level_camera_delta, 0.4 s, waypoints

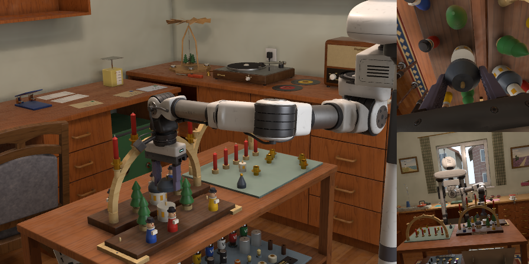R -103 579 1481, 1 100 0, -81 1 59, 56. Base. Camera 706, -1 28 96, 100 3 0

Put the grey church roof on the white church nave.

R494516496500500501490 B500500500
